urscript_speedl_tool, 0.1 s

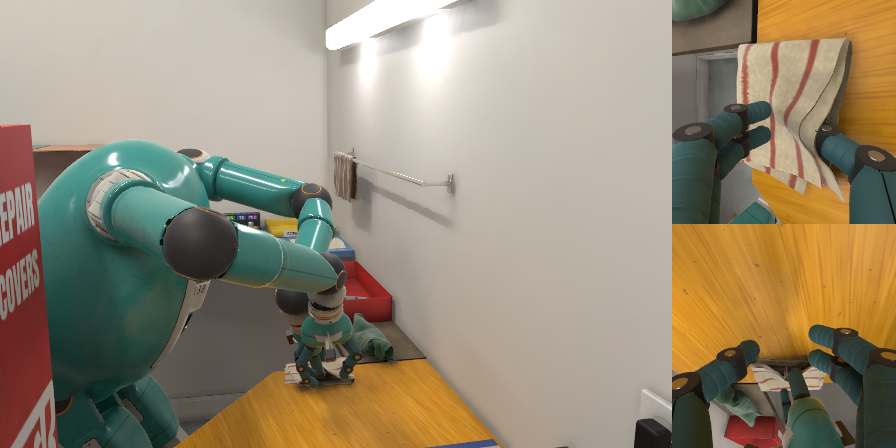R -15 490 1130, 2 92 39, -99 8 -13, 40, tips 0 -29 146, 12 28 147, -12 28 146. L -38 540 1295, 17 81 56, 19 53 -83, 21, tips 0 20 146, 12 -18 147, -12 -18 146. Base. Camera 1276, 0 18 98, 100 0 0

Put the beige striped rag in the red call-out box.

speedl(in_tool([0.000, 0.000, 0.000, 0.00, 0.00, 0.00]), a=5) # right
rq_move(173) # right
set_thumb([0.000, 0.000, 0.000]) # right
set_index([0.000, 0.000, 0.000]) # right
set_middle([0.000, 0.000, 0.000]) # right
speedl(in_tool([0.000, 0.026, -0.017, -0.09, 0.06, -0.07]), a=5) # left
rq_move(213) # left
set_thumb([0.000, 0.000, 0.000]) # left
set_index([0.000, 0.000, 0.000]) # left
set_middle([0.000, 0.000, 0.000]) # left
set_base([0.000, 0.000, 0.00])
